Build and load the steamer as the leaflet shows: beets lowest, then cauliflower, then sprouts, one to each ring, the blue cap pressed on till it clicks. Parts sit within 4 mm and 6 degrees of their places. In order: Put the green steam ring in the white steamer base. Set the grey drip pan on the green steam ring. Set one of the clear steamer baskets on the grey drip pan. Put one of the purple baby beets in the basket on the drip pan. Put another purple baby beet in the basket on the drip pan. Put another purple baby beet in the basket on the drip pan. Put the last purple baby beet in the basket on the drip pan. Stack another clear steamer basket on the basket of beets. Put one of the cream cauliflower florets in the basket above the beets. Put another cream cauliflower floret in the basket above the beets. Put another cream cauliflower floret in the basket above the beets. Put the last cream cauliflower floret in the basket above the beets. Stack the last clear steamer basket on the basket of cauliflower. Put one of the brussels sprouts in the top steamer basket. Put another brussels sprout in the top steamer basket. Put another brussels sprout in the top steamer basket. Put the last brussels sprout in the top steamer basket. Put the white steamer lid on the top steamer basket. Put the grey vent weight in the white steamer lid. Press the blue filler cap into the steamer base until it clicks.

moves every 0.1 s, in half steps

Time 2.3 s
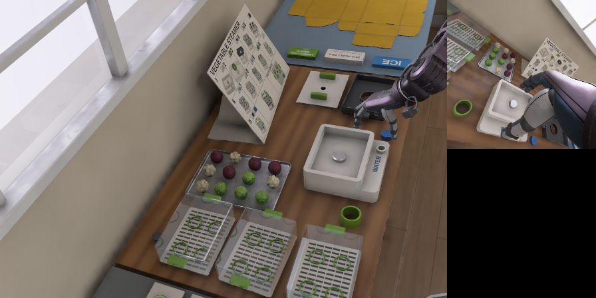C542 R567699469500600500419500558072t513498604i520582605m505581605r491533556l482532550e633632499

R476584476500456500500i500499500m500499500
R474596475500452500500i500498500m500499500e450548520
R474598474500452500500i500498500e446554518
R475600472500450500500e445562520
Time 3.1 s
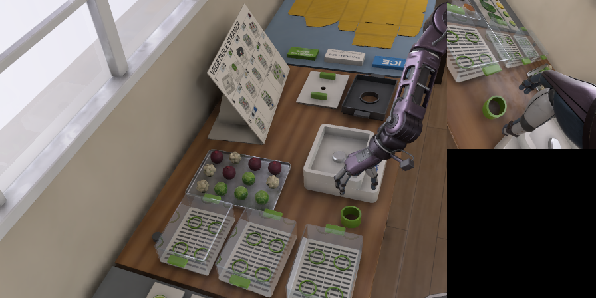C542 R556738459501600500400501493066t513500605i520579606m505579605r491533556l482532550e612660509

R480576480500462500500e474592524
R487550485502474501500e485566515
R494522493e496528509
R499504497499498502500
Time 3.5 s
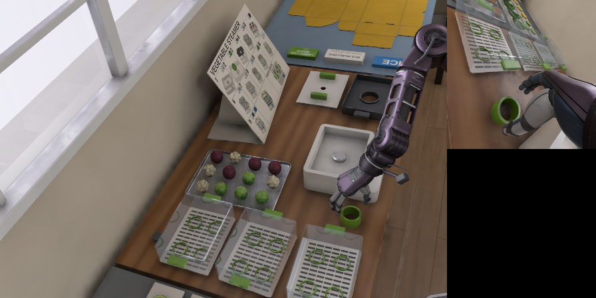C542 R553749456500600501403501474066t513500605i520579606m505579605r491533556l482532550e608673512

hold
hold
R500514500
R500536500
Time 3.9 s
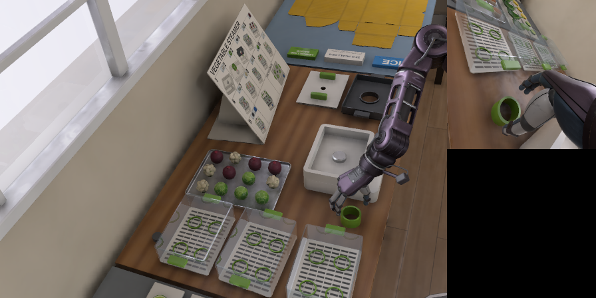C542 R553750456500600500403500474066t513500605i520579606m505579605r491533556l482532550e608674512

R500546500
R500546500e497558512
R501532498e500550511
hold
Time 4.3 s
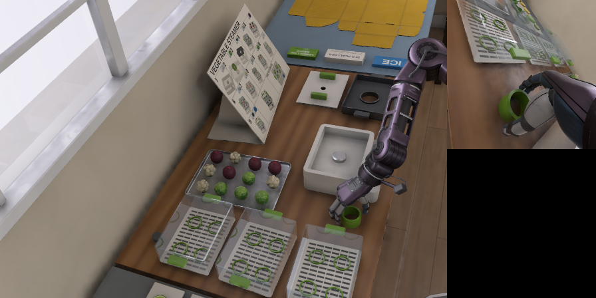C542 R553759456500600500403500474066t513500605i520579606m505579605r491533556l482532550e607684514

hold
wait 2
Rm500499500
Rt500511500i500489500m500488500
hold
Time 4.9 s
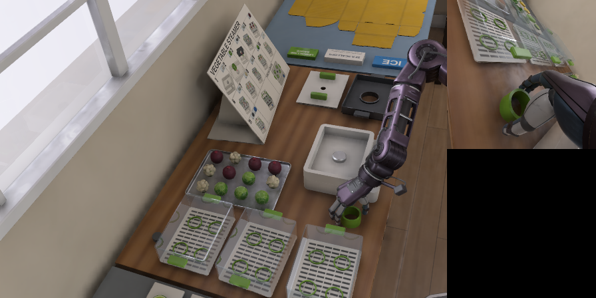C542 R553759456500600500403500474066t513500605i520578606m505578605r491533556l482532550e607685514

Rt500510500i500490500m500489500
Rt500502500
Ri500499500m500498500
Rt500508499i500497499m500496499r500500498l501501498
Rt501515498i500495499m500494498r500500497
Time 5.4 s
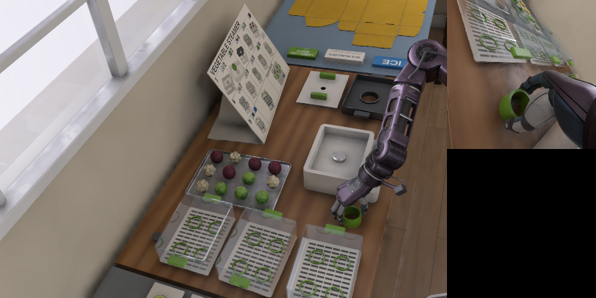C542 R553759456500600500403500474048t513507605i520568606m505568606r491533556l482532550e607685514

Rt501515498
Rt501516498i499492499m500491498r500500497l500500498
Ri499491499m500490498
Rt500515498r500500498l500500498
Rr500500498l501500498
hold
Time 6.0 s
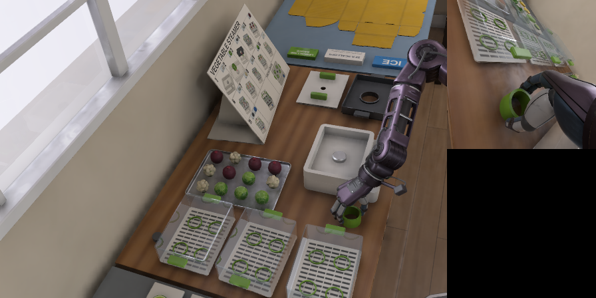C542 R553759456500600500403500474046t513509604i520567605m505567605r492533551l482533546e607685514

Rt500516498r500500498l500501498
hold
hold
Rt501516498r500501498l500501498
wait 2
R502472496
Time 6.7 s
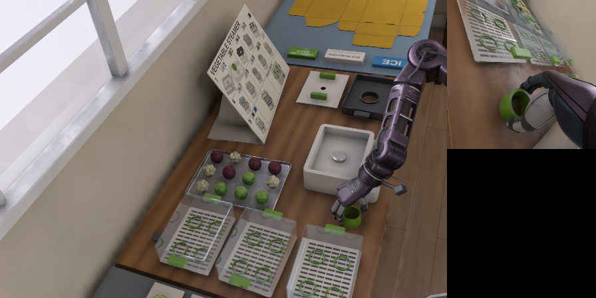C542 R553759456500600500403500474046t513509604i520567605m505567605r492534548l482535543e607685514

R501442498r500501499
R500414500
R500406509500502500500
R502420540500506500500e539432515
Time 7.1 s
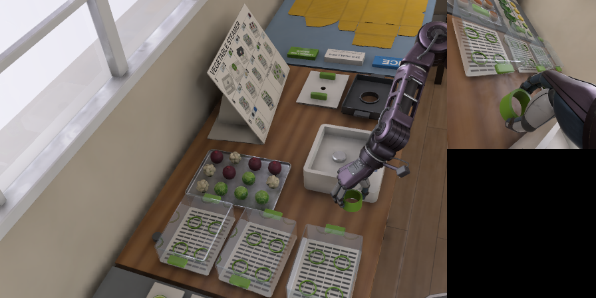C542 R553742458500600500403500476046t513509604i520567605m505567605r492535547l482535543e610673515

R503446573500512500500r500501500e552452531
R501470597498516499500e557474540
R500486605500516500500
R501490607500516500500
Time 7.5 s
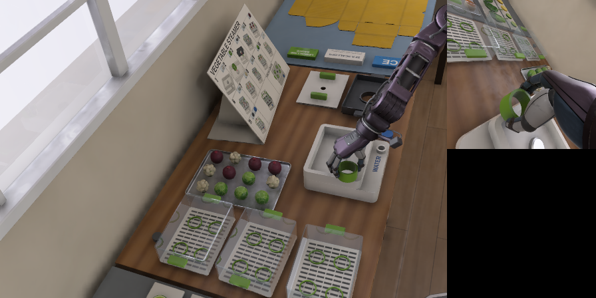C542 R553736478500600500401500486046t513509604i520567605m505567605r492536547l482535543e621666522

R502492606500518500500
R503492604500518500500
R501498598503516499500e542502525
R501512572503512499500e522506514
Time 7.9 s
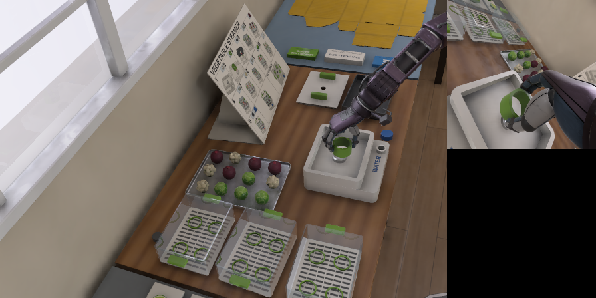C542 R553735499500600500400500498046t513509604i520567605m505567605r492536547l482535543e632667529

R500528544
R500524520500504500500
hold
hold
hold
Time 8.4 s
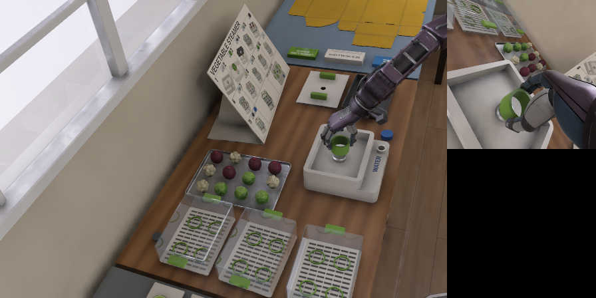C542 R553739504500600499400500500046t513509604i520567605m505567605r492536547l482535543e633670531

hold
hold
R499498497
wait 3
R499518497
R499534497
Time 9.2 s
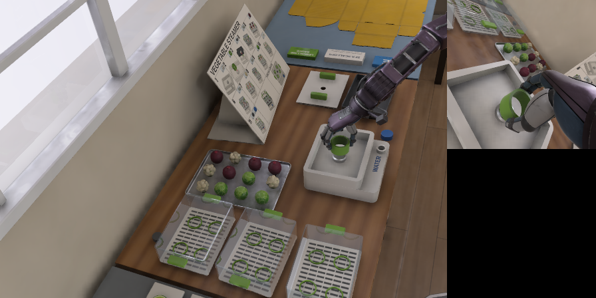C542 R553740504500600499400500500046t513509604i520567605m505567605r492536547l482535543e633670531

R499530497
R499516497
R500512496
R500514496
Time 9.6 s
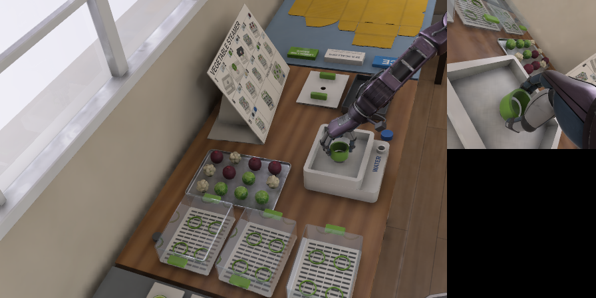C542 R553745504500600499400500500046t513509604i520567605m505567605r492536547l482535543e631674532

R501514498
R501512498
R501508498
hold
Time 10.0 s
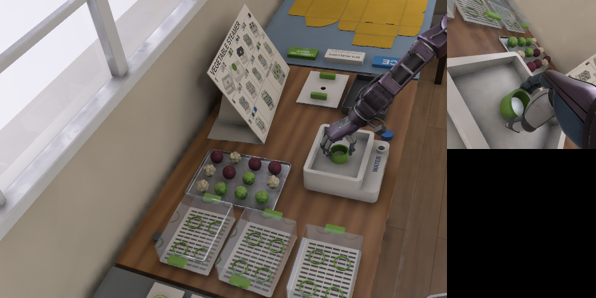C542 R553748504500600499400500500046t513509604i520567605m505567605r492536547l482535543e631676532

hold
hold
R499498497t501508500i499496500m500496500
R499496497t499500500i500499500m500499500
Rt500498500i500502500m500502500
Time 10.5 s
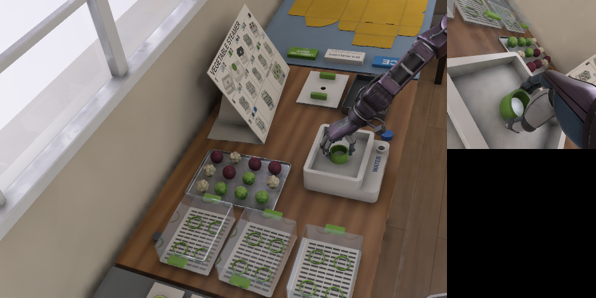C542 R553748504500600499400500500047t513508605i520568605m505568605r492536547l482535543e631676532

R502492496t500496500i500504500m500504500
R502474496t500493500i500509500m500509500r500500501l500500501
R502454496t500494500r500497503l501497503e507468494
R500444496t500497500r500499505l500499504e510456491
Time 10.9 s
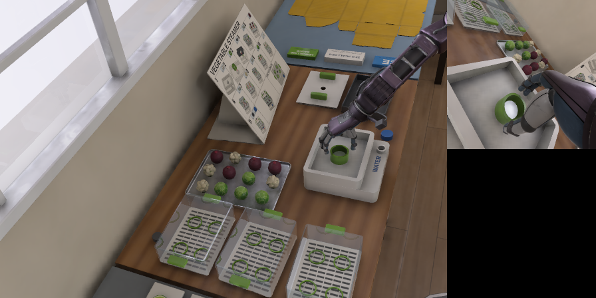C542 R553741503500600499400500500062t513501605i520576605m505576605r492534549l482534544e632672531

R500444496r500499503l501498503
R499464497t500501500r500500502l500500504
Rr500500502
Rl500500503
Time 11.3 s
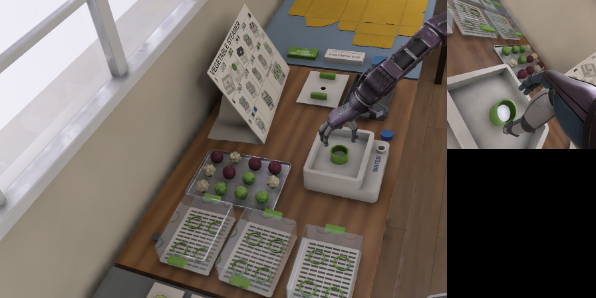C542 R553735503500600499400500500063t513502605i520577605m505577605r492534552l482533549e633667530

Rr500500502
Rr500500502
hold
R505500513500502500500t500512500i500487500m500488500r500500502
R514502543501506498500
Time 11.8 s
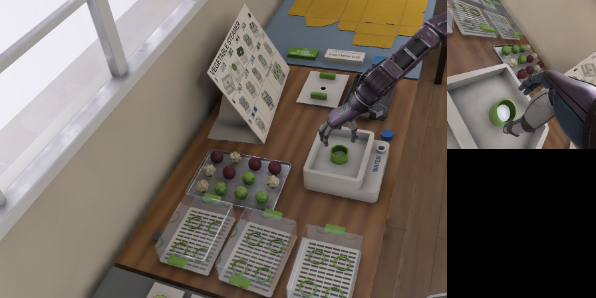C542 R553736504500600499400500501058t513504605i520574605m505575606r492534555l482533550e634667531

R522506575500512496500t500511500i500488500m500488500
R527508597501516494500t500510500i500488500m500488500
R530508607501518494500t500510500i500490500m500489500e541514520
R531508609501516494500t500510500i500495500m500494500e538512517
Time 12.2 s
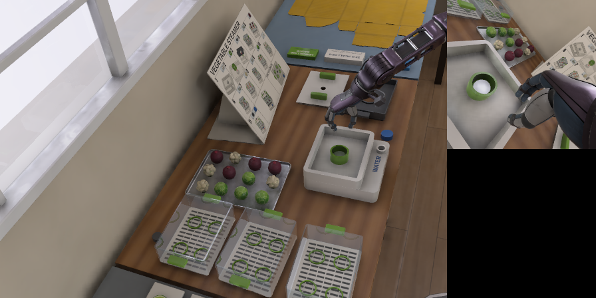C542 R557737520503600499400503509031t513516605i520560605m505560606r492534556l482533550e642670535

R531508609499516493500t500504500i500496500m500496500
R531508609501518494500t500500499i500499500
R531508609501518494500t500504499i499496500m500496499r500500499
R530506611501518494500t500500499i500499500m500499500r499500500
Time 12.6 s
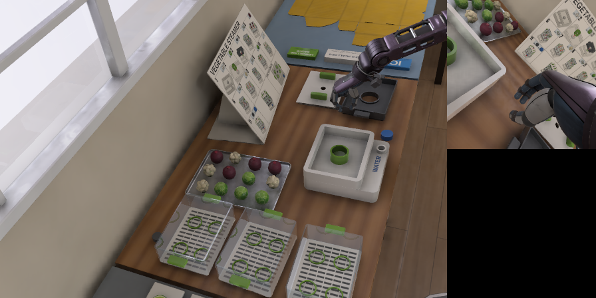C542 R565739547508600498403508523019t513522604i520554605m505554606r492534556l482533550e648675538

R529508609500518496500t500506499i500497499m500497499r500500499e506524507
R531508609500518496500t500500501i500501500m500501500r499500500e496524505
R531510609499516493500t500500501r500500501
R529512609499516493500r500500501
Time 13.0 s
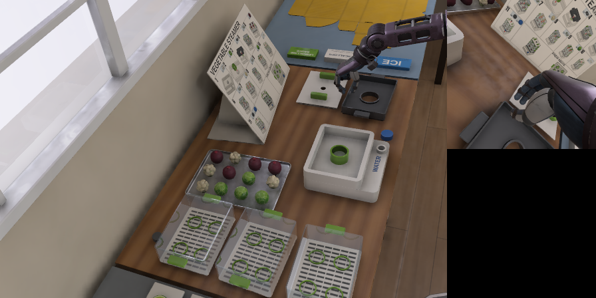C542 R571741570512599495407513534016t513525604i520553605m505553605r491534555l482533550e647681539

R527520597500516496500
R520532574502512496500
R513530545502508496500
R505516518
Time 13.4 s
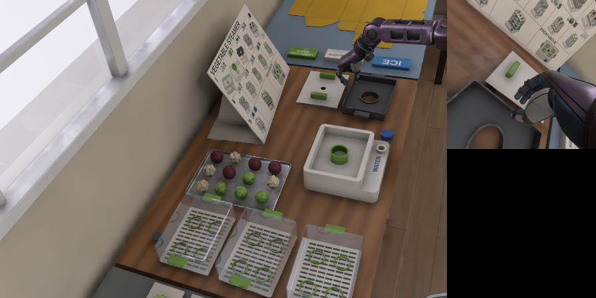C542 R575747587514599492411516542017t513524605i520554605m505554605r492534556l482533550e640690538

hold
hold
hold
R499522497
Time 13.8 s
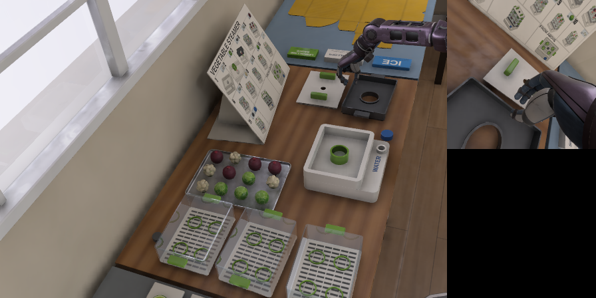C542 R576747587514599493411516542017t513524605i520554605m505554605r492534556l482533550e639691538

R499544497
R499552497
R500542496
R500524496
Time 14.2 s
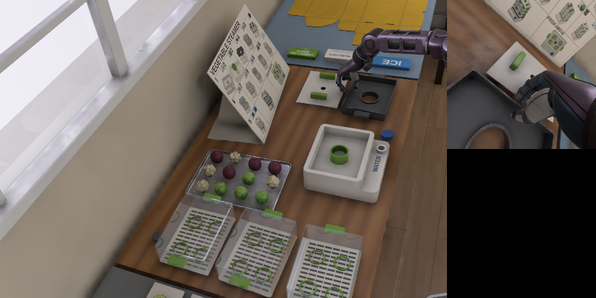C542 R575757587515599493411516542017t513524605i520554605m505554605r492534556l482533550e638696537

hold
hold
hold
Rt500506500i500495500m500495500
hold
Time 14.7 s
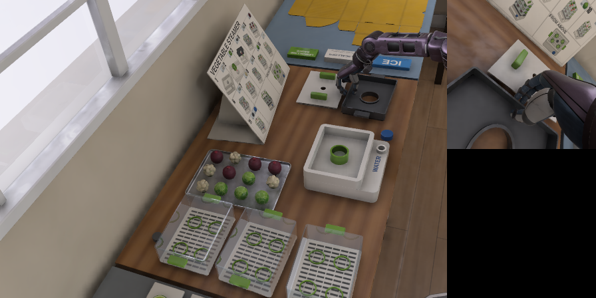C542 R575758587514599493411516542017t513524605i520554605m505554605r492534556l482533550e637697537

Rt500506500i500494500m500495500
Rt500506500i500494500m500495500
Rt500505500i500494500m500495500
Rt500506500i500494500m500495500
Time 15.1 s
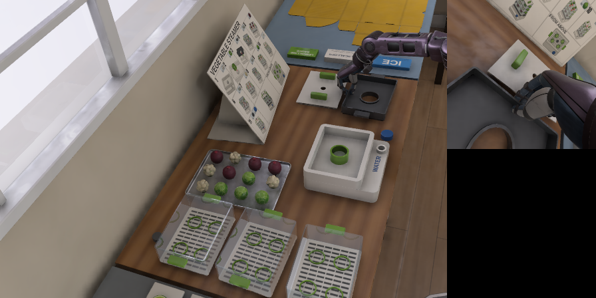C542 R575758587514599493411516542002t513532605i520546606m505547605r492534556l482533550e637697537

Rt500502499i500498499m500498499
Rt501515494i498493497m499494497r500500498l500500499
Rt503527486i497487493m499489493l500500498
Rt505534479i496483491m499485490r500500497l501500498
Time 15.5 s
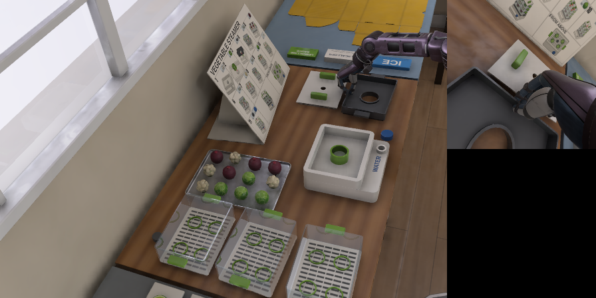C542 R575758587514599493411516542000t513534604i520545606m505545605r492534555l482533549e637697537

Rt505533480l501500498
R500486496m498485491r500500498l501501498
R500466496i496483492r500500498
R497442488r500500498l500500498
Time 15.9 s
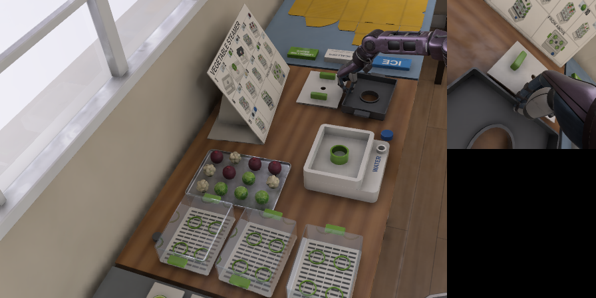C542 R575756587514599493411516542000t513534604i519544605m505545604r492534552l483534547e638696537

R491424476502500501500e519442506
R481422459i496483491r500500498l500500498e518434504
R472432440
R466448428500498500500
